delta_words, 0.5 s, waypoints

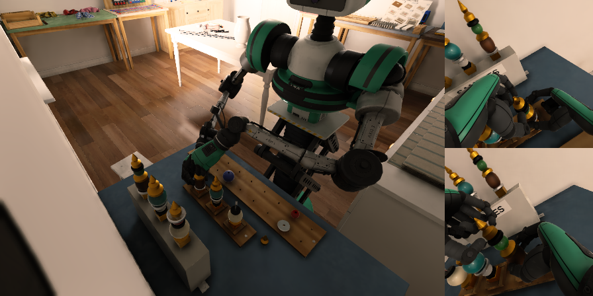R -84 635 553, 34 34 -88, -93 1 -36, 33, tips 15 20 124, 24 68 125, 6 69 125, -10 43 56, -22 42 51. L -77 567 548, -18 96 22, 83 3 56, 20, tips 17 -22 106, 17 -72 108, 7 -43 74, -10 -40 66, -22 -40 58. Base. Camera 702, 0 66 76, 100 -1 0

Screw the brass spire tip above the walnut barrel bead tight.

R right 0 tipaway 0 close 14t502530490i498487496m500487495r500500500l501499501 L left 1 down 1 near 1 ccw 36 tipright 1 close 9t500495500i501508500m500500499r500500500l500500500 B500500500
